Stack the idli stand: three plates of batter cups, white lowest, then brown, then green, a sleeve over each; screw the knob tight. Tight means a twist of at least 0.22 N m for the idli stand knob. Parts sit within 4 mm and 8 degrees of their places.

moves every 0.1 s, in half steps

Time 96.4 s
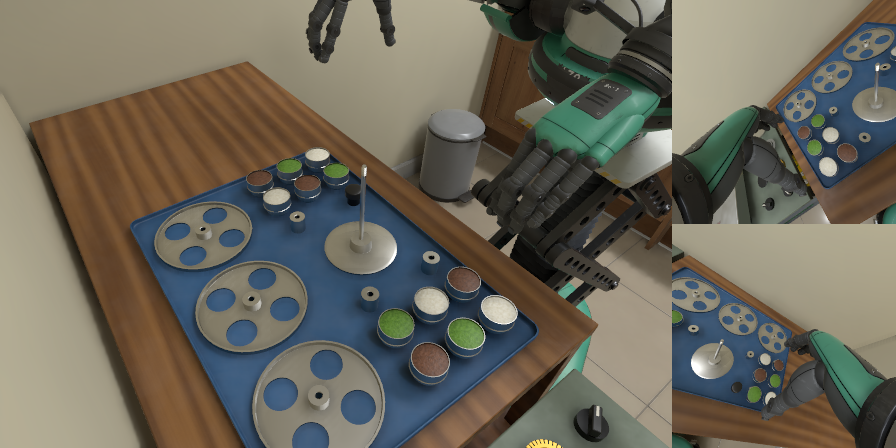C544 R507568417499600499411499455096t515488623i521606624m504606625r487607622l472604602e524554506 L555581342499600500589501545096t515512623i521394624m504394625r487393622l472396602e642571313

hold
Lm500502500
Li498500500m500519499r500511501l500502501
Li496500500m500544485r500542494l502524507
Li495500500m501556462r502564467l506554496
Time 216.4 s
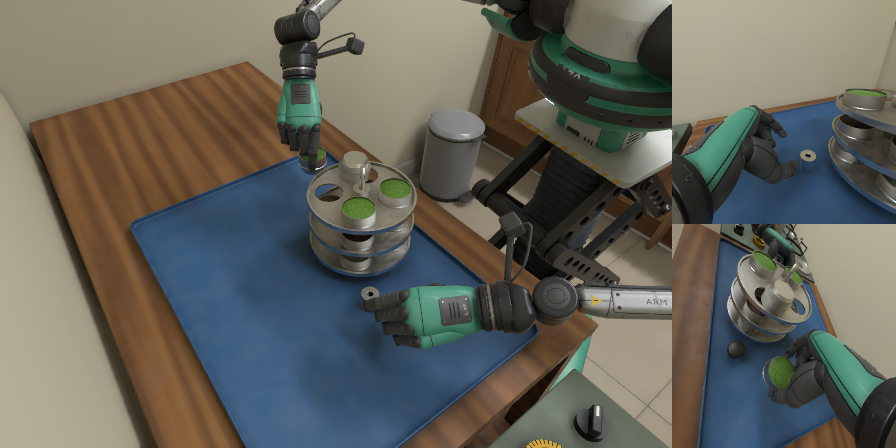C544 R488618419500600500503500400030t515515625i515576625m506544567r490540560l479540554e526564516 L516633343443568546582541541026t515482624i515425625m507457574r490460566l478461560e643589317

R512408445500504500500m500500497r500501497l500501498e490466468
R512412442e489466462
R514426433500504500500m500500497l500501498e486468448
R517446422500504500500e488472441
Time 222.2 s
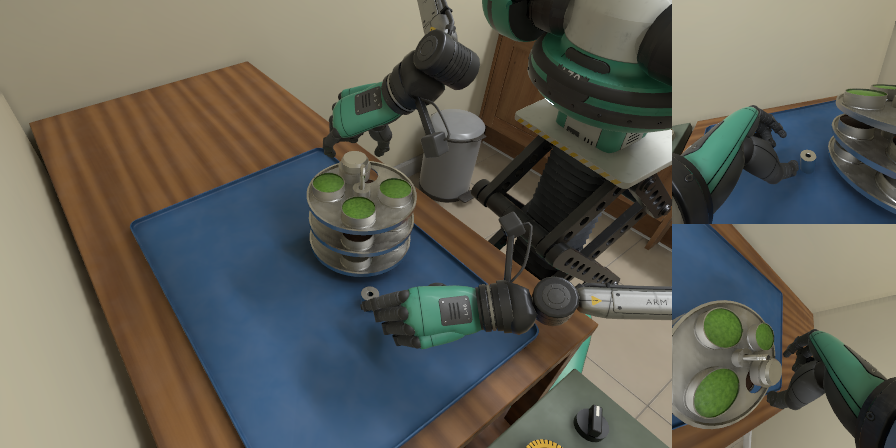C544 R507603397500589545400500499041t515508625i515585626m506544574r490540566l478539560e533535458 L516633343443568546582541541026t515482624i515425625m507457574r490460566l478461560e643589317

R501500501500502500500
hold
hold
R500500500
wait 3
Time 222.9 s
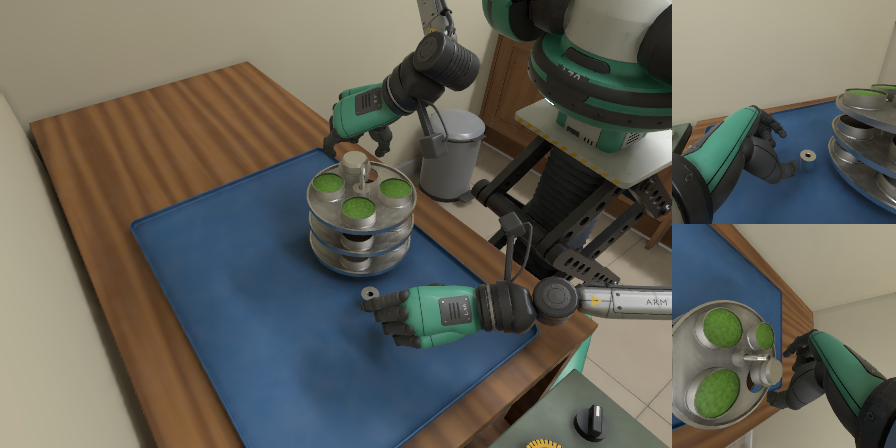C544 R507603397500589545400500500041t515508625i515585626m506544574r490540566l478539560e533535457 L516633343443568546582540541026t515482624i515425625m507457574r490460566l478461560e643589317

R499510501
R499522501
R499528501
R500526500t500501500i500499500
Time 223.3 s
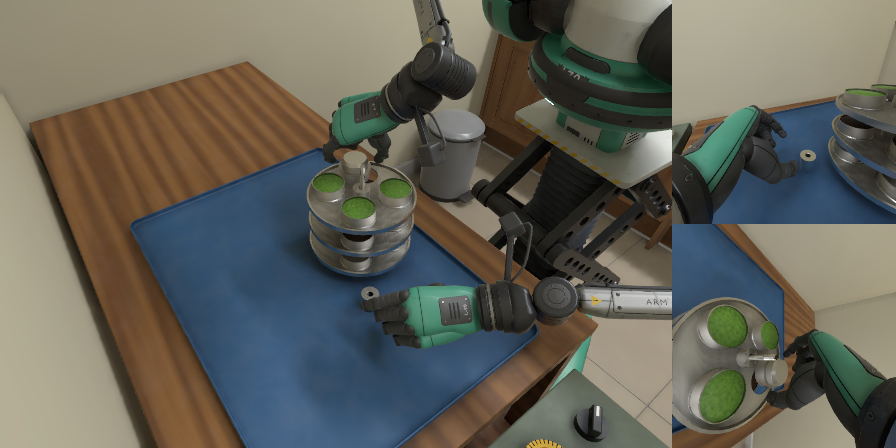C544 R507606397500589545400500500041t515508625i515585626m506544574r490540566l478539560e532537457 L516633343443568546582541541026t515482624i515425625m507457574r490460566l478461560e643589317

R500522500e501504493
R500518500t501506500i501493500m500500498r500500498l501500498
R500510500t500503500i500496500m499500500r500500501l501500500
Rt500508500i500492500m500500501r500500501
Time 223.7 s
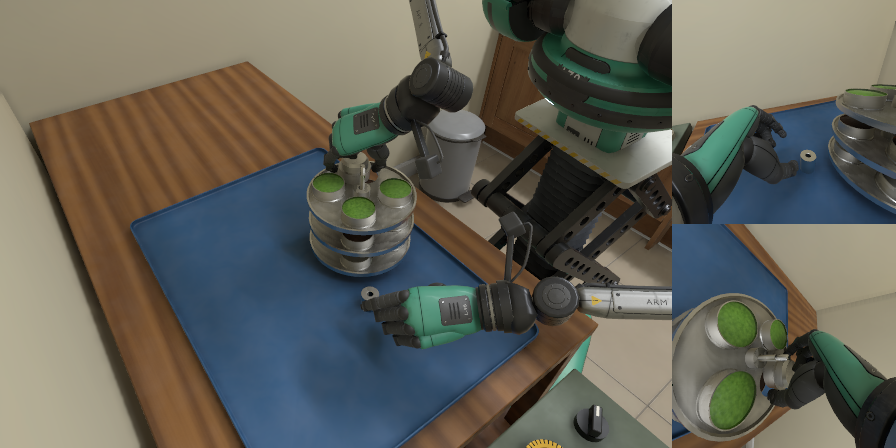C544 R506611397500589545400500500035t515512625i515580626m506544573r490540565l479539559e532538456 L516633343443568546582541541026t515482624i515425625m507457574r490460566l478461560e643589317

Rt500510500i500489500m500500501r500500501l500500501
Ri500489500
Rt501502499i501496499
Rt501509499i501490498m500500497r500500497l500500498
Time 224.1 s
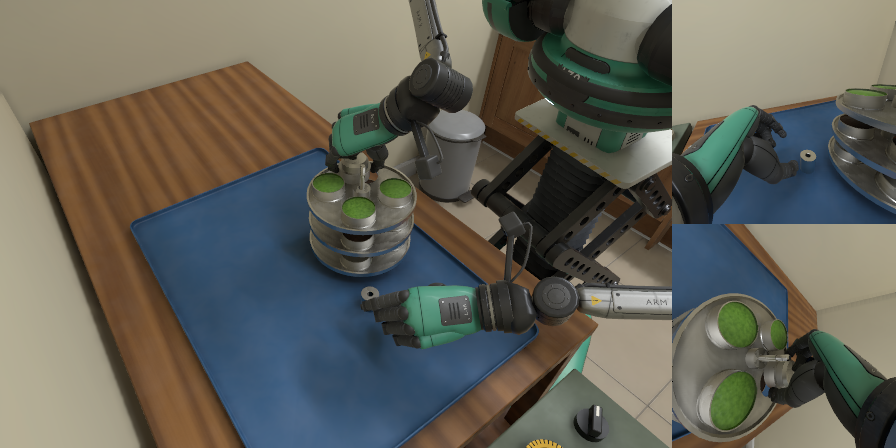C544 R506611397500589545400500500031t515514625i514577626m506543574r490540566l479539560e532538456 L516633343443568546582541541026t515482624i515425625m507457574r490460566l478461560e643589317

Rt501516497i502484496
Rm500500497r500500497l501500497
R500496500t501520497i502482497m500500497r500500497l501501497
R500494500t501519497m500500497r500500497
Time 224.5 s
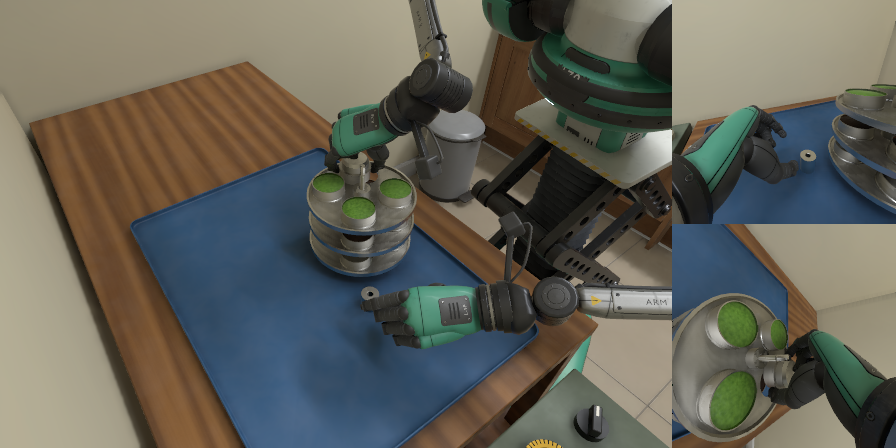C544 R506611397500589545400500500031t515514624i515576625m506544571r490540563l479539557e532538456 L516633343443568546582540541026t515482624i515425625m507457574r490460566l478461560e643589317

R500490500m500500497r500500497l500500498
R501488501m500500497r500500497l500500498
R501482501
R500476500m500500497r500501497l500501498
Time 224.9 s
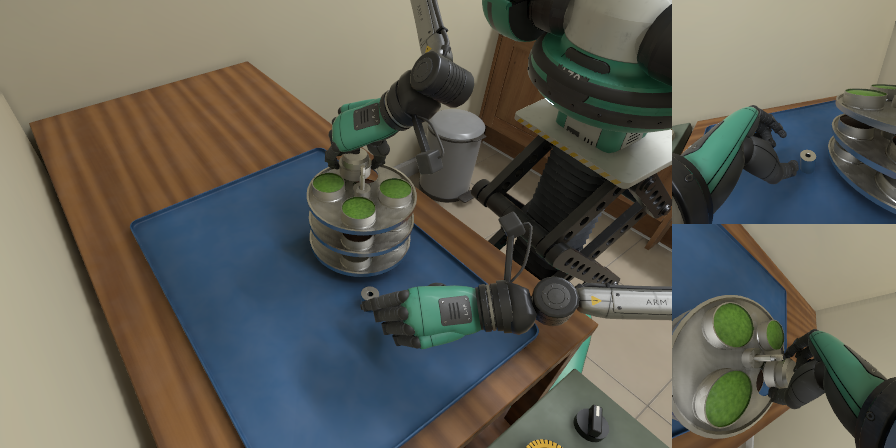C544 R506609397500589545400500500030t515514624i515576625m506544567r490540560l479540554e532537456 L516633343443568546582541541026t515482624i515425625m507457574r490460566l478461560e643589317

R500470500
R500468503m500500497l500501498
R493470513493496499500
R483474526484490499500m500501498r499501499
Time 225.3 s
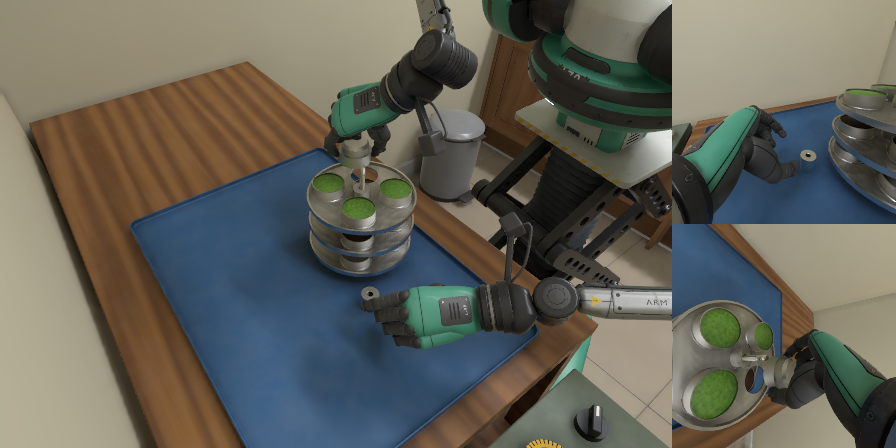C544 R506603398500590544400500500030t515514624i515576625m506544564r491541557l478541552e532534460 L516633343443568546582541541026t515482624i515425625m507457574r490460566l478461560e643589317

R474484541473484499500
R468498550465480496500e477490622
R467514554459476494500r500502499l500501499
R467528552456474491500
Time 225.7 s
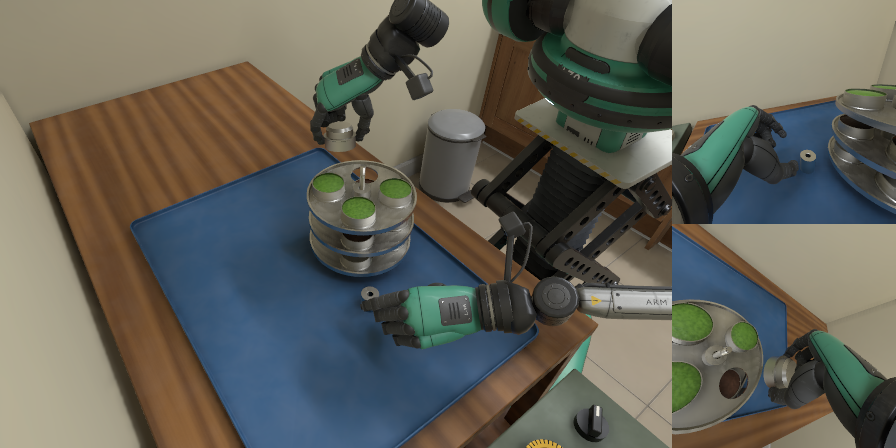C544 R499602407497598520401500484031t515514624i515576625m506545563r490542556l478541551e528533484 L516633343443568546582541541026t515482624i515425625m507457574r490460566l478461560e643589317

R471536547453474488500
R471538544453474485500
R472538543454472484500e518564626
R474542541456472482500
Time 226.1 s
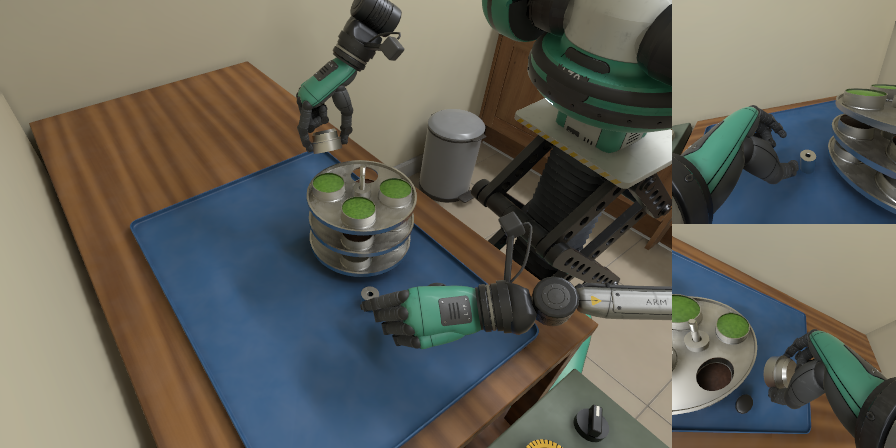C544 R494610415506599486407501464031t515514624i515576626m506545563r490543556l478542551e529545514 L515633343443568546582540541026t515482624i515425625m507457574r490460566l478461560e643589317

R472542540457472478500
R471544539459472477500
R468544536460474475500
R468544536463478475500e513568529
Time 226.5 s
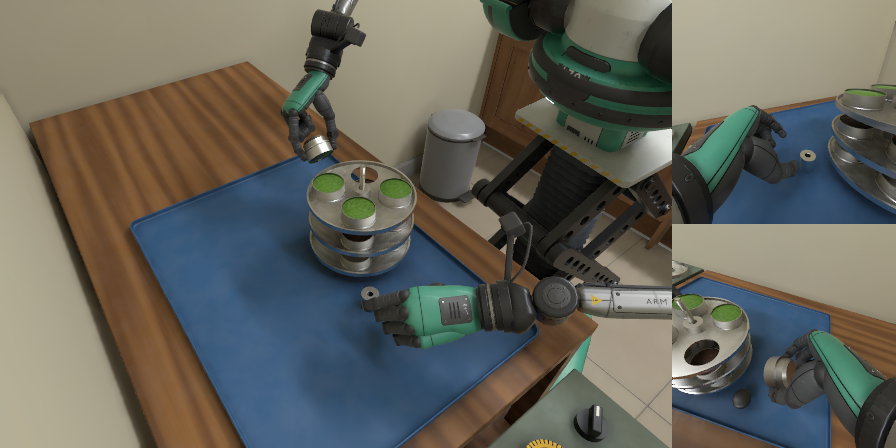C544 R489619422528588461417501445031t515514624i515576626m506545563r490543556l478542551e534559529 L516633343443568546582541541026t515482624i515425625m507457574r490460566l478461560e643589317

R465544536466478475500e504574513
R465550539467476474500
R469542532470480477500
R478534526477484481500
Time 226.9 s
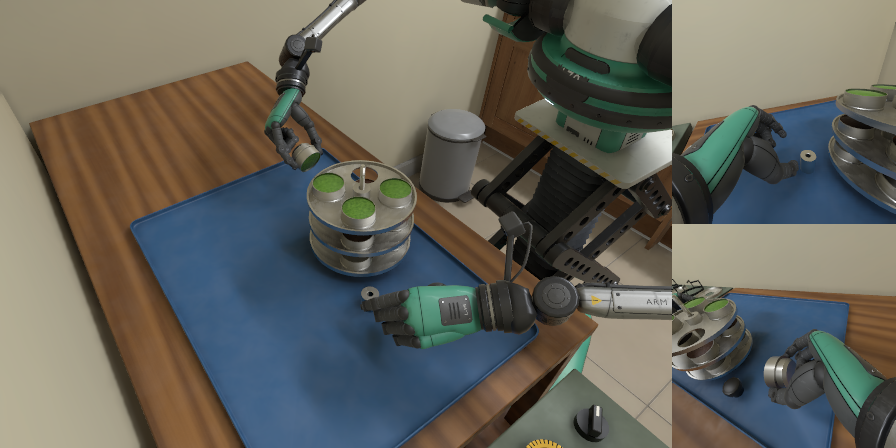C544 R482628430550569448427501432031t515514624i515576626m506545563r490543556l478542551e533573528 L515633343443568546582540541026t515482624i515425625m507457574r490460566l478461560e643589317

R486522517486488489500
R492514509491494494500e496526487
R496516504496498496500e500526492
R499526504e500526492
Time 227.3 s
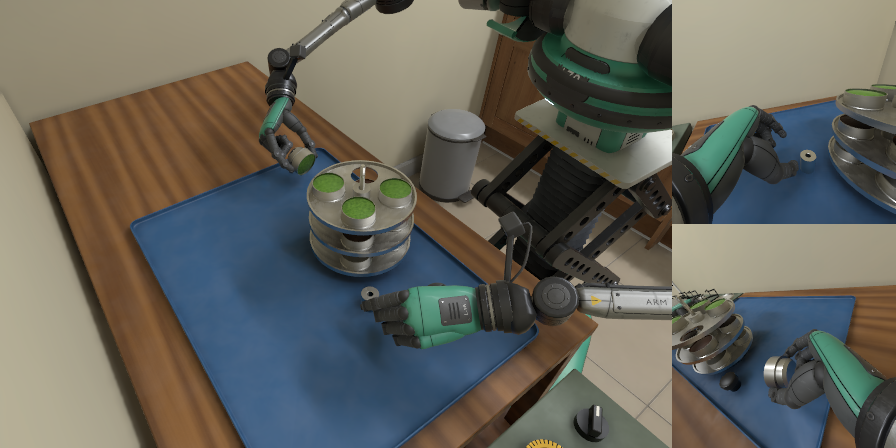C544 R480631432556562446431500428031t515514624i515576626m506545563r490543556l478542551e532579525 L515633343443568546582540541026t515482624i515425625m507457574r490460566l478461560e643589317

R500526503499498499500e500522492
R500522500e501522493
R499516499
R500512500t501517498i502483497
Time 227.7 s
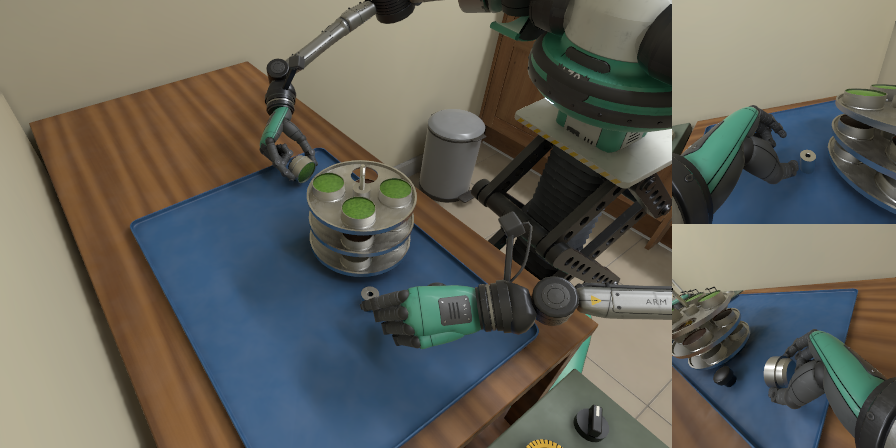C544 R480637433558561446432500427031t515514624i515576626m506545563r490543556l478542551e532584523 L515633343443568546582540541026t515482624i515425625m507457574r490460566l478461560e643589317

Rt500507499i500492499
Rt500499500i500501500
Rt500499500
Rt500499500i500502500
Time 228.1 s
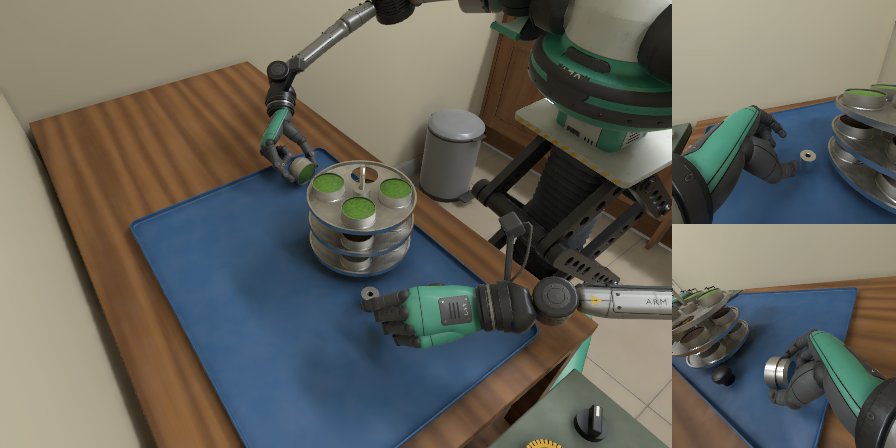C544 R480638433558561446432500427034t515513624i515578626m506545563r490543556l478542551e532584523 L516633343443568546582541541026t515482624i515425625m507457574r490460566l478461560e643589317

Rt500498500i500502500
Rt500496500i500504500
Rt500493500i500509500m500499505r500498504l500498504
Rt500495500i500507500m500498507r500499503l500499503
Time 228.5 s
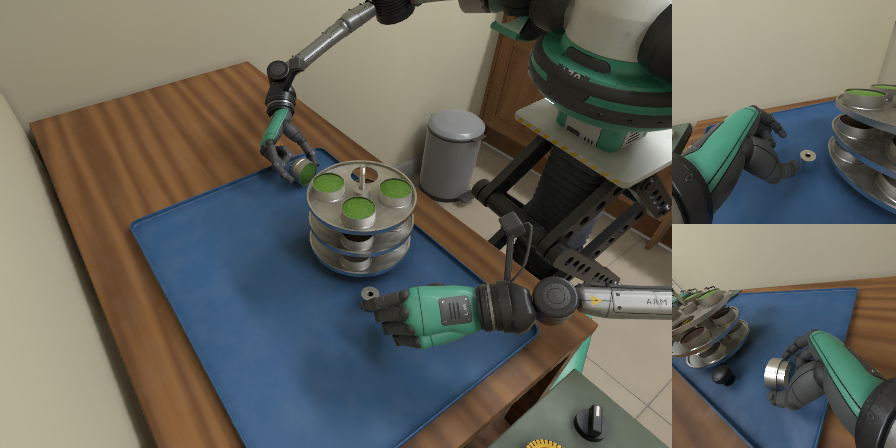C544 R480638433558561446432500427039t515509624i515582626m506544564r490543556l478542551e532584523 L516633343443568546582541541026t515482624i515425625m507457574r490460566l478461560e643589317

Rt500498500m500499509r500498507l501498506
Rm500500506r500500504l500500503
Rm500501504r500500504l500500503
Rr500500502l500500502
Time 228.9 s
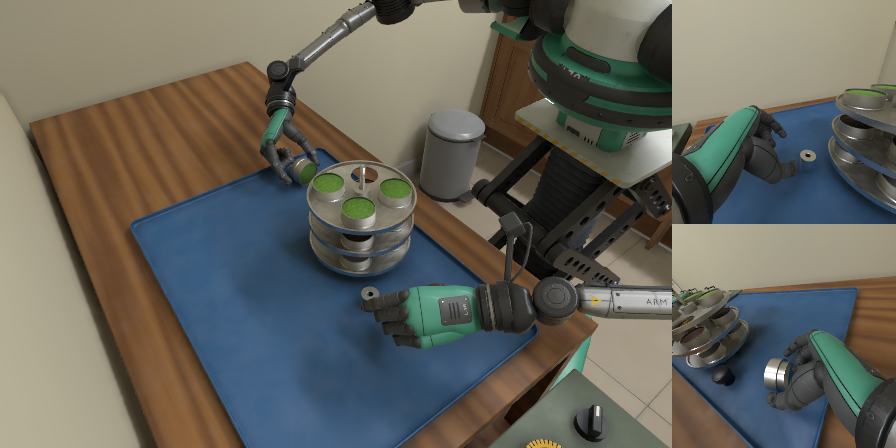C544 R480638433558561446432500427043t515507624i515587626m506544573r490541563l478540557e532584523 L516633343443568546582541541026t515482624i515425625m507457574r490460566l478461560e643589317

Rm500500502r500500502
Rm500500501r500500502
Ri500501500r500500502l501500501
R501496501r500499501
R501492501r500499501e506506506
R501482501l500499501e506504508
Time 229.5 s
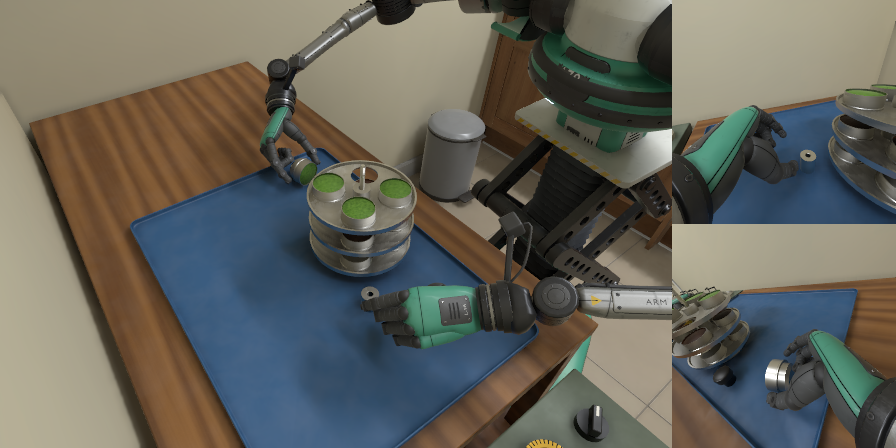C544 R480637433558561446432500427044t515507624i515587626m506544574r490541566l479540559e533584524 L516633343443568546582540541026t515482624i515425625m507457574r490460566l478461560e643589317

R503476503e506496511
R501468501504500504500
R501464499510500510500
R503470497516500518500
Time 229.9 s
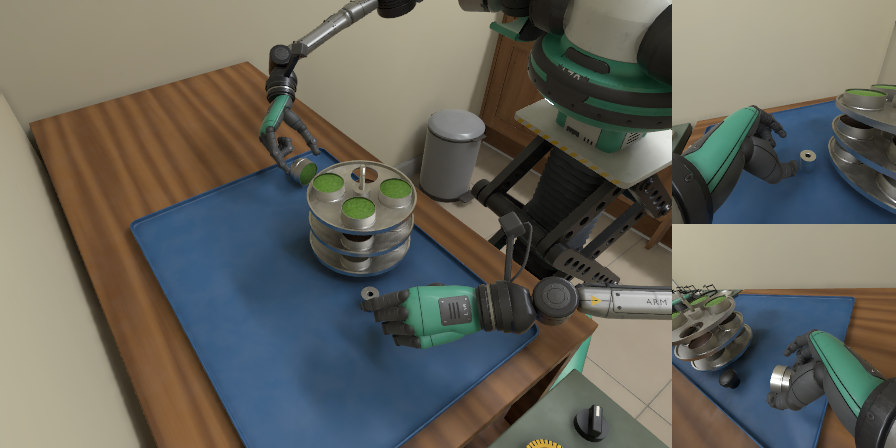C544 R480630433554567449431500427044t515507624i515587626m506544574r490540566l478539559e534581526 L515633343443568546582541541026t515482624i515425625m507457574r490460566l478461560e643589317

R504478496523500525500
R507482496530500532500
R508482494536500538500
R508484494537500539500
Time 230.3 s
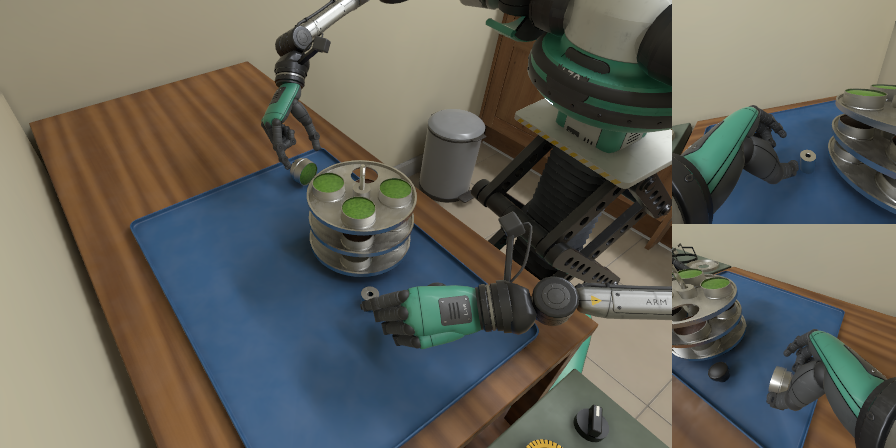C544 R481628433538585464431501428044t515507624i515587626m506544574r490540566l478539559e535575530 L515633343443568546582541541026t515482624i515425625m507457574r490460566l478461560e643589317

R507486493538500542500
R507488493538500542500
R506488491536500538500
R504490493530500532500
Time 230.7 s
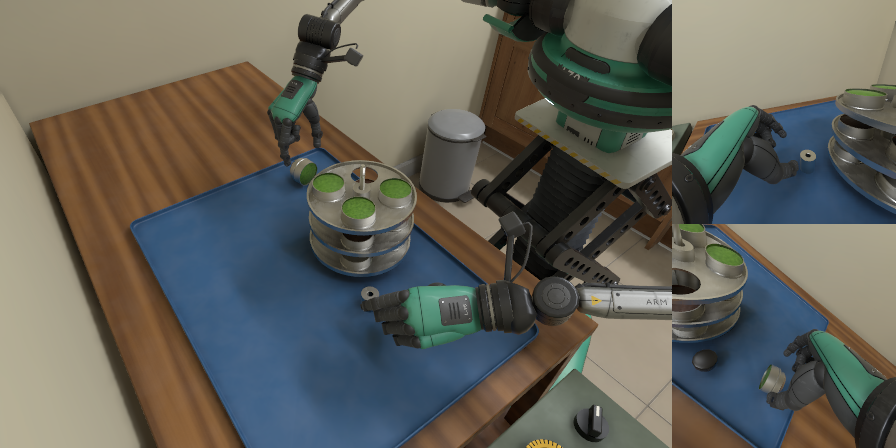C544 R482625432508599493430501428044t515507624i515587626m506544574r490540566l478539559e534570529 L516633343443568546582541541026t515482624i515425625m507457574r490460566l478461560e643589317

R504494496523500525500e490488485
R503498497519502521500
R503498497516502518500
R506504497519500518500
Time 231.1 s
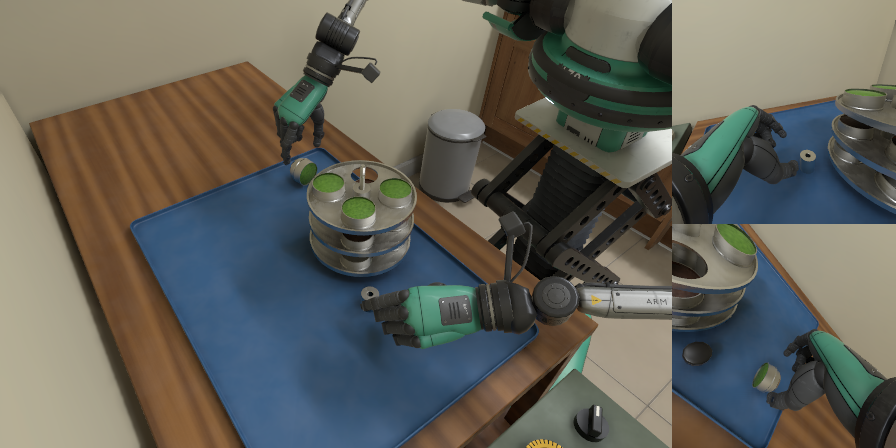C544 R482625432493600507429500429044t515507624i515587626m506544574r490540566l478539559e532569526 L516633343443568546582541541026t515482624i515425625m507457574r490460566l478461560e643589317

R504504496523500522500
R507506493530500529500
R507510493535500536500
R507512493537500539500e474496447
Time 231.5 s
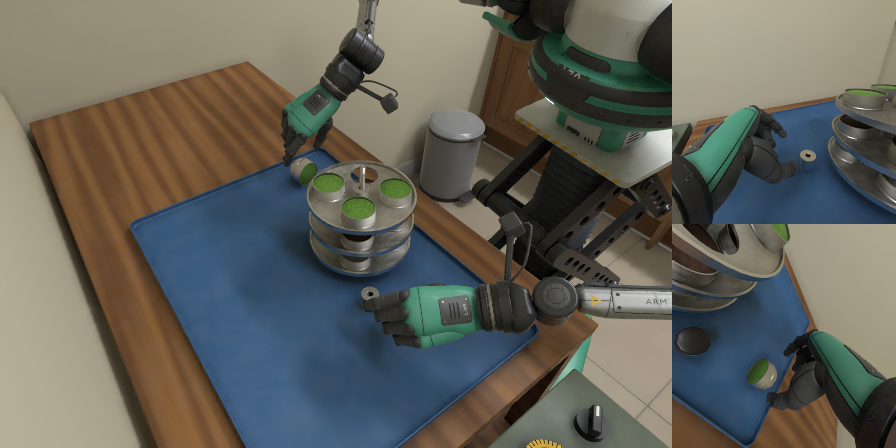C544 R482627431471591529429500429044t515507624i515587626m506544574r490540566l478539559e528569519 L516633343443568546582541541026t515482624i515425625m507457574r490460566l478461560e643589317

R508512491537500539500
R507512493537500539500
R508514494537500536500
R507512496530500529500
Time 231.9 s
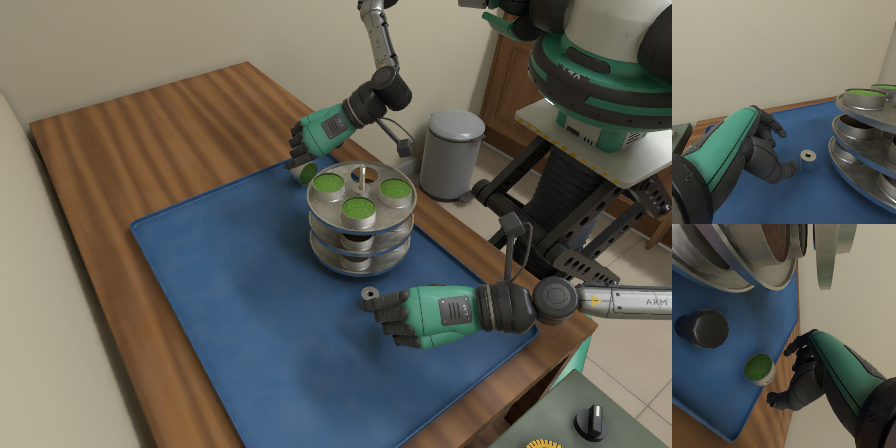C544 R483629431449569552429500430044t515507624i515587626m506544574r490540566l478539559e522570506 L516633343443568546582540541026t515482624i515425625m507457574r490460566l478461560e643589317

R504510496523500522500
R501506499514500514500
R501504499509500508500
R500502500504500504500
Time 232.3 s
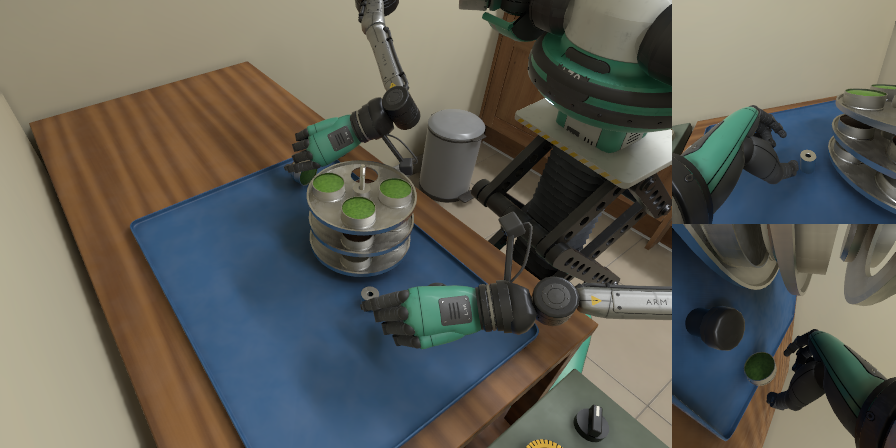C544 R483630430443559558429500430044t515507624i515587626m506544574r490540566l478539559e521571500 L516633343443568546582541541026t515482624i515425625m507457574r490460566l478461560e643589317

R500502500503500503500
hold
hold
R501500501
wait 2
R501508501500498500500
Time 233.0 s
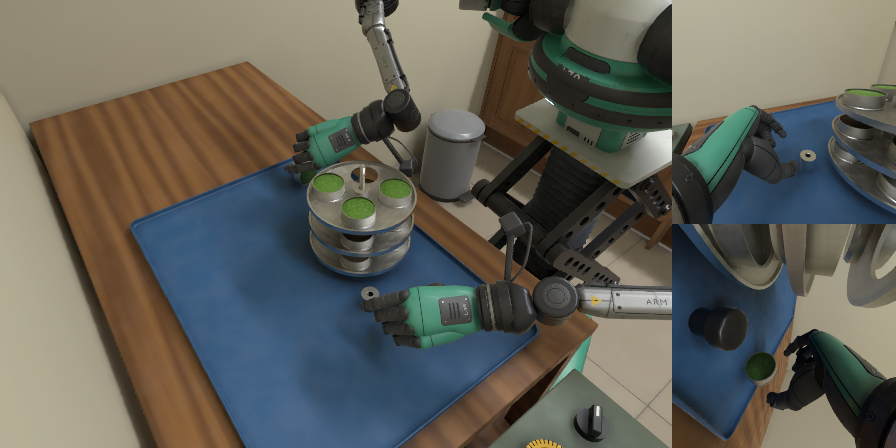C544 R483630431443558559428500430044t515507624i515587626m506544574r490540566l478539559e521572499 L516633343443568546582541541026t515482624i515425625m507457574r490460566l478461560e643589317

R506520503500496500500
R506528503500496500500
R501528501t500502500i500498500e500506494
R499526499t500504500i500496500
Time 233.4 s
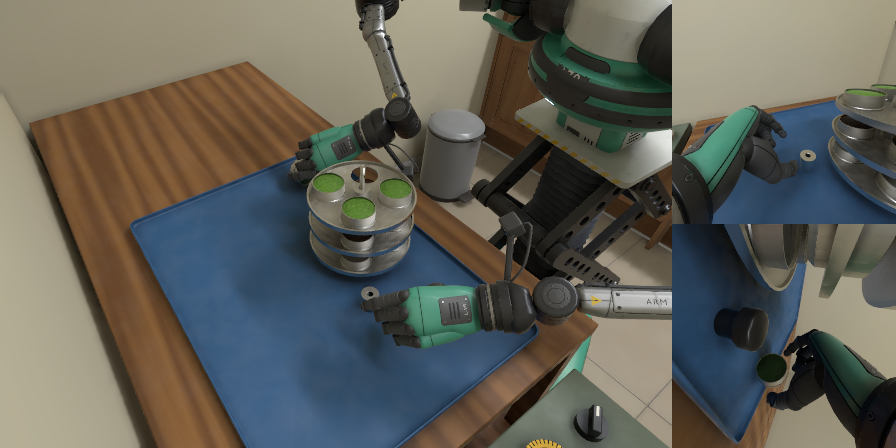C544 R484635431442558557430500429043t515507624i515587626m506544574r490540566l478539559e521574499 L516633343443568546582541541026t515482624i515425625m507457574r490460566l478461560e643589317

R500520500t500506500i500493500
R503512500t500511500i500489500
Rt500511500i500489500
R500500500t500510500i500488500
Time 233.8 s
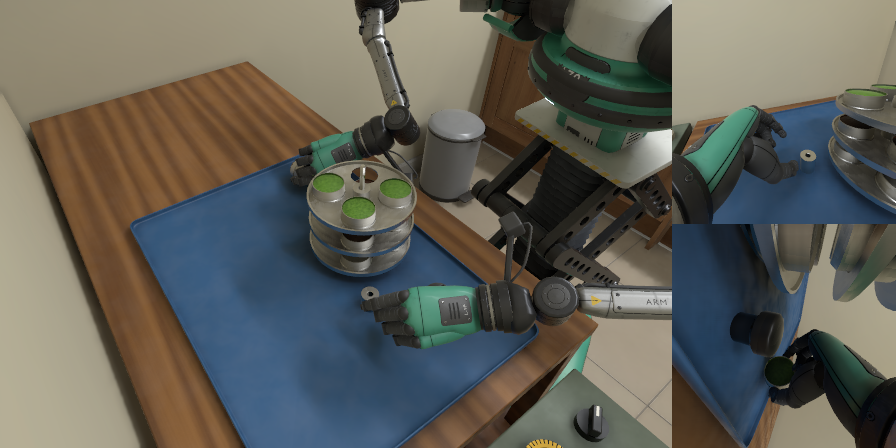C544 R484638431442558557430500429031t515515625i515579626m506544574r490540566l478539559e521575498 L516633343443568546582540541026t515482624i515425625m507457574r490460566l478461560e643589317

Rt501501500i501496500
Rt501507499i501490498m500500498r500500498l501500498
Rt502515497i503484496m500500497r500500497
Rt502517497i502484497m500500497l501501497
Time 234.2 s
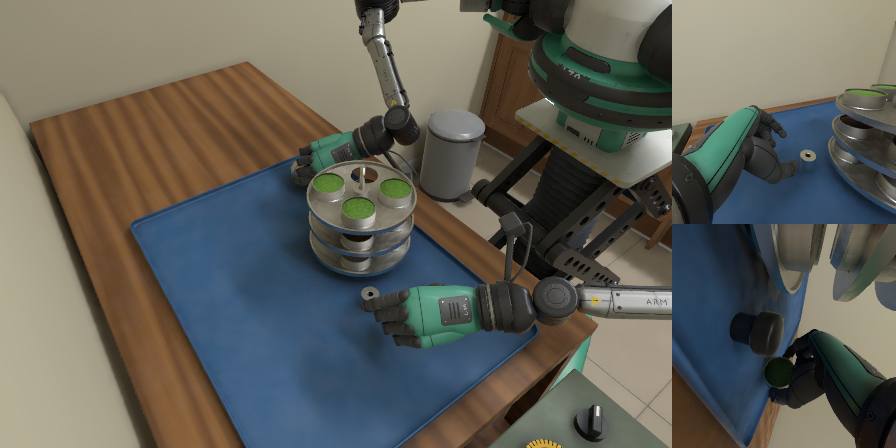C544 R484638431442558557430500429030t515514624i515576625m506544572r490540564l479539558e521575498 L516633343443568546582541541026t515482624i515425625m507457574r490460566l478461560e643589317

R500498500t502520497i502482497m500500497r500500497l501500497
R500494500m500500497r500500497
R500488500t501519497m500500497r500500497l500500498
R500480500m500500497r500500497l500500498
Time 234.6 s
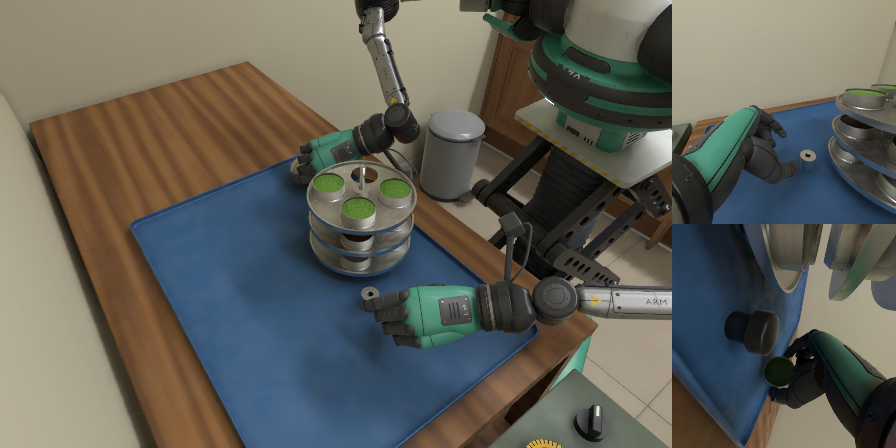C544 R484637431442558557430500428030t515515624i515576625m506544569r490540561l479539555e521574498 L515633343443568546582540541026t515482624i515425625m507457574r490460566l478461560e643589317

R500472500
R500464500m500500497r500501497l500501498
R500458500
R506460494494506494500m500500497l500501498
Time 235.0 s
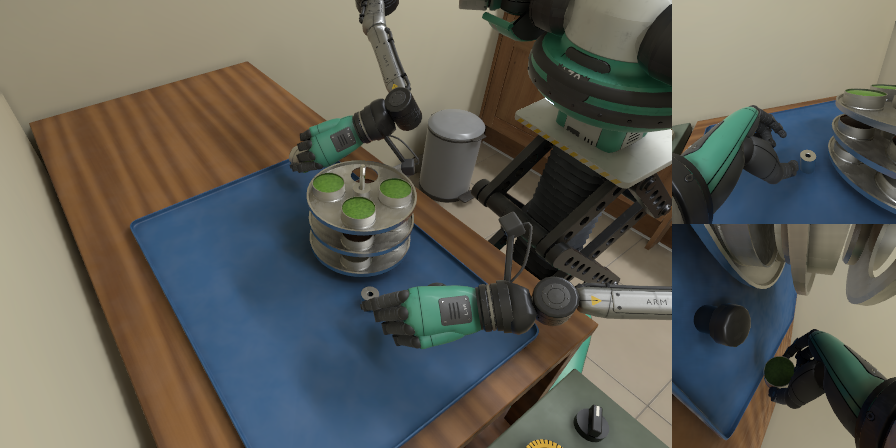C544 R484629431442558557430500429030t515515624i515576626m506544565r490541558l479540553e521572500 L516633343443568546582541541026t515482624i515425625m507457574r490460566l478461560e643589317

R510460487487510488500m500501498r499501498e499482499
R512452481478518479500e499478499
R514442477471524475500
R514438477466528472500m500501499r500502499l500501499
